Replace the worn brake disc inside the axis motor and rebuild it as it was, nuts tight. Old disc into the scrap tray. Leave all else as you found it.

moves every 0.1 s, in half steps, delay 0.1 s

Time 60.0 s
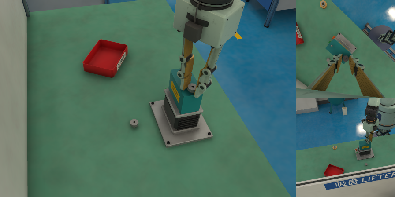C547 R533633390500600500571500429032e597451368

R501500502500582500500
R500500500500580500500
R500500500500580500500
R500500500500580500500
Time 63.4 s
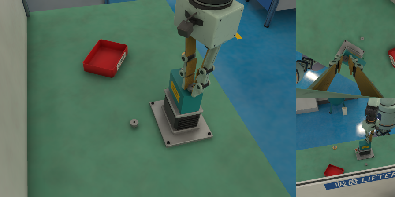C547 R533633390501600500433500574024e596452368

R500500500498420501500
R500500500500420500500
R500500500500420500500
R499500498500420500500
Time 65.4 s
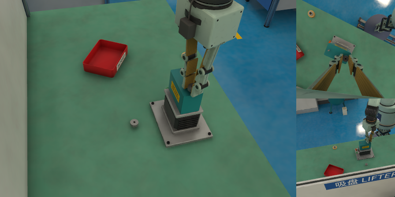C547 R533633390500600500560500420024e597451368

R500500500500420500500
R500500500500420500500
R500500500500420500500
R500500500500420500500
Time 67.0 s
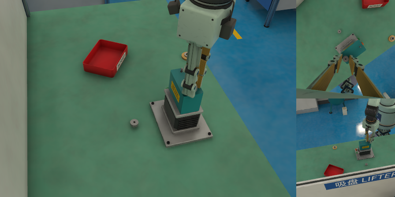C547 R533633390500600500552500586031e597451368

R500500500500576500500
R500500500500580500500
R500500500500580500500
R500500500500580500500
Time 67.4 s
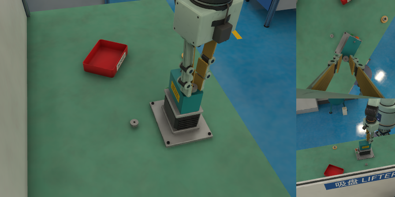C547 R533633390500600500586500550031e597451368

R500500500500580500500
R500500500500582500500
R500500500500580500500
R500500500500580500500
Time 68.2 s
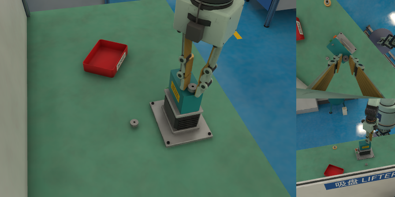C547 R533633390500600500577500436031e597451368

R500500500500580500500
R500500500500580500500
R500500500500580500500
R500500500500580500500
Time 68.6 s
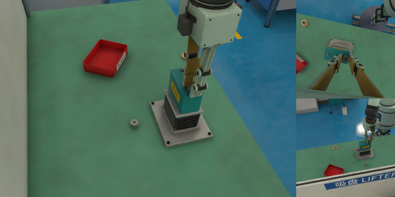C547 R533633390500600500526500403031e597451368

R499500498500580500500
R500500500500580500500
R500500500500580500500
R500500500500580500500
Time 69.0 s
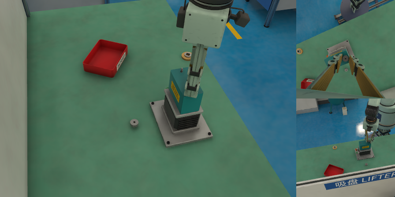C547 R533633390500600500466500406031e597451368

R500500500500580500500
R500500500500580500500
R500500500500580500500
R500500500500580500500
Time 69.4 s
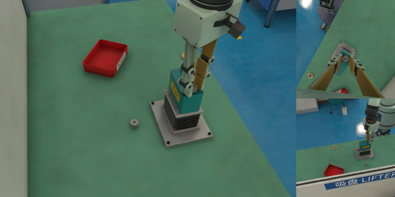C547 R533633390500600500418500443031e597451368

R500500500500580500500
R500500500498580501500
R500500500498580501500
R500500500500580500500
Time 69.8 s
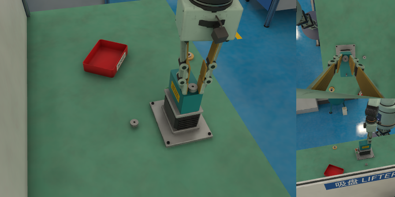C547 R533633390500600500400500500031e597451368

R500500500500580500500
R500500500500580500500
R500500500500580500500
R499500498500578500500
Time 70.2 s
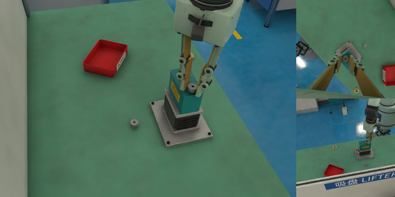C547 R533633390500600500418500557031e597451368

R500500500500552500500
R500500500500520500500
R500500500
hold
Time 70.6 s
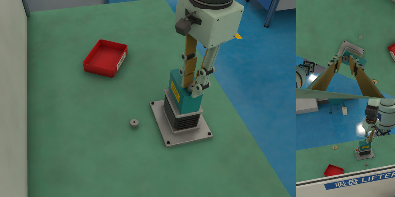C547 R533633390500600500446500584031e597451368

hold
hold
R500500500500500500488
hold
hold
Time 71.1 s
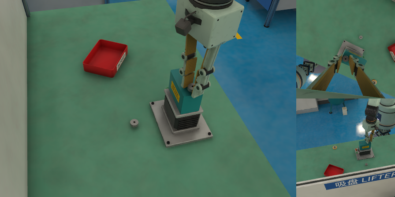C547 R533633390500600500446500584031e597451368

hold
hold
hold
R500500500500488500493
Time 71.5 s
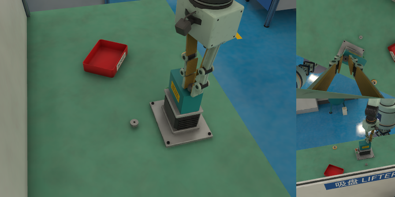C547 R533633390500600500446500584024e597451368

R500500500500456500500
R500500500500430500504
R500500500500420500500
R500500500500420500500
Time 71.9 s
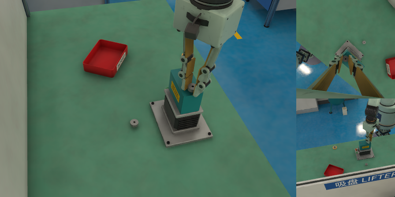C547 R533633390500600500419500559024e597451368

R500500500500420500500
R498500501500420500500
R498500501500420500500
R498500501500420500500
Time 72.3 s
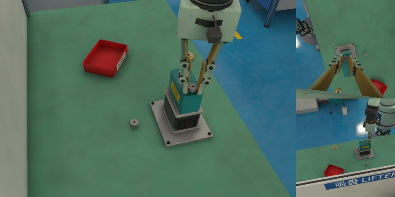C547 R533633390500600500400500502024e597451368

R498500501500420500500
R498500501500420500500
R498500501500420500500
R498500501500420500500
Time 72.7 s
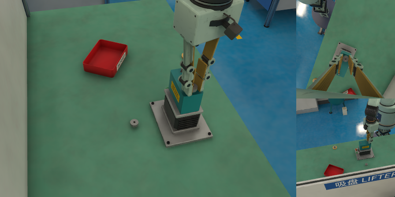C547 R533633390500600500417500444024e597451368

R498500501501420502500
R497500500501420502500
R497500500500420500500
R497500500500420500500
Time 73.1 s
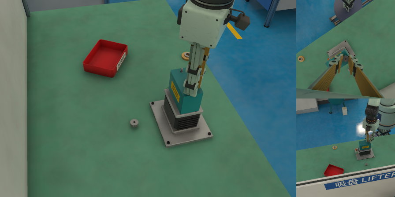C547 R533633390500600500464500407024e597451368

R498500501500420500500
R497500500501420502500
R497500500500420500500
R497500500500418500500
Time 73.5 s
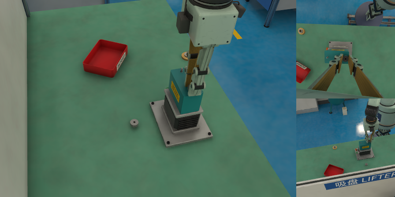C547 R533633390500600500524500403024e597451368

R497500500498418501500
R499500498500420503500
R499500498500420500500
R497500500500420500500
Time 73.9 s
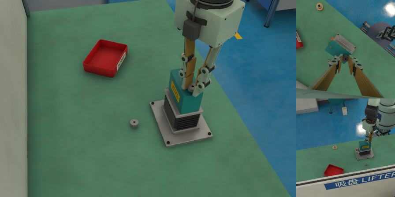C547 R533633390500600500575500434024e597451368

R497500500500420500500
R499500498498420501500
R499500498500420500500
R499500498500420500500
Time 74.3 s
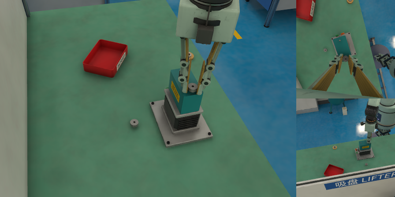C547 R533633390501600500599499490024e597451368

R499500498498420501500
R499500498498420501500
R499500498500420500500
R499500498500420500500
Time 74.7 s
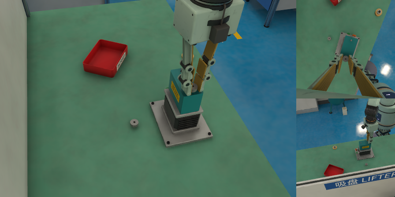C547 R533633390500600500588500548024e597451368

R499500498500418500500
R499500498500436500510
R499500498500470500507
hold
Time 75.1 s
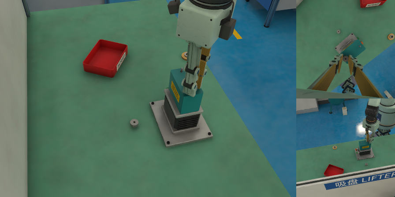C547 R533633390501600500552499585024e597451368

hold
hold
R501500502
R501500502498520501500
R500500500500552500500
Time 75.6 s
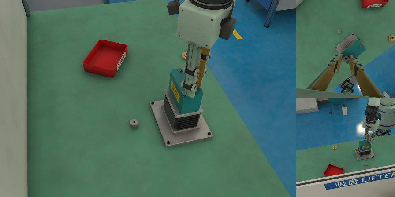C547 R533633390501600500552500585032e597451368

R500500500500572500500
R499500498500580500500
R501500502500582500500
R500500500500580500500
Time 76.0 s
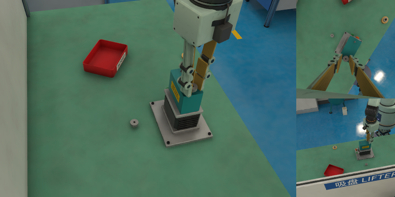C547 R533633390500600500586500552032e597451368

R500500500500580500500
R500500500500580500500
R500500500500580500500
R500500500500580500500
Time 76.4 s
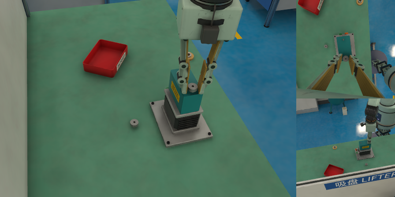C547 R533633390500600500600500493032e597451368

R500500500500580500500
R500500500500580500500
R500500500502580499500
R500500500502580499500
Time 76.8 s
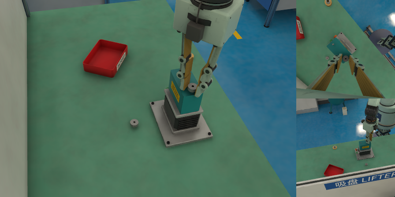C547 R533633390500600500578500437032e597451368

R499500498500580500500
R500500500500580500500
R500500500500580500500
R500500500500580500500
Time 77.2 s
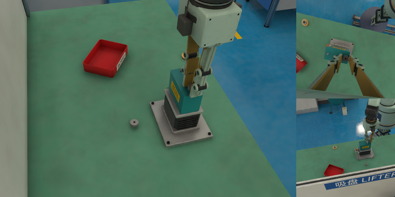C547 R533633390500600500527500404032e597451368

R500500500500580500500
R500500500500580500500
R500500500500580500500
R500500500500580500500
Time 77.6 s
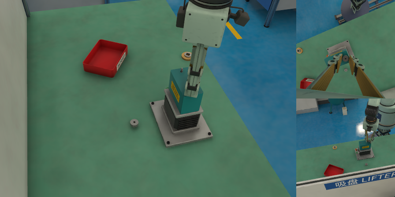C547 R533633390500600500467500406032e597451368

R500500500500580500500
R500500500500580500500
R500500500500580500500
R500500500500580500500
